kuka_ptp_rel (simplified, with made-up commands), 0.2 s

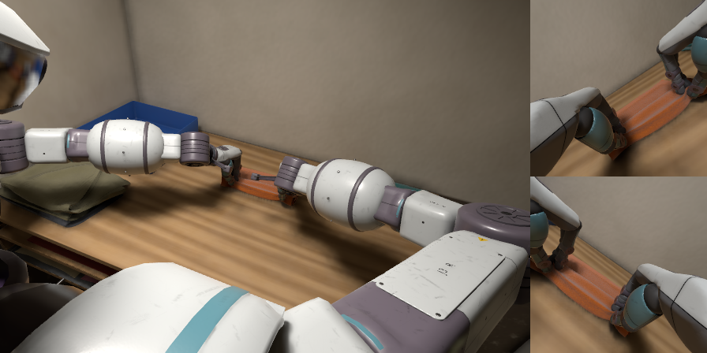R joints 99 38 -103 99 28 -50 81, 816 -66 40, 23 8 -97, 96 15 24, 1, tips 22 43 155, 30 64 155, 6 65 155. L joints 82 43 -81 101 25 -58 69, 810 116 41, 24 -5 -97, -97 7 -24, 0, tips 22 -45 155, 30 -65 156, 6 -65 155. Torso joints 517. Base. Camera 19 -249 683, 77 24 -58, 36 -93 9

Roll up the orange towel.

R: PTP_REL {A1 1.29, A2 -0.29, A3 -0.25, A4 -0.19, A5 3.45, A6 -0.64, A7 -2.04}
R: GRIP(0.0)
L: PTP_REL {A1 1.06, A2 -0.14, A3 0.12, A4 -0.15, A5 2.77, A6 -1.11, A7 -1.54}
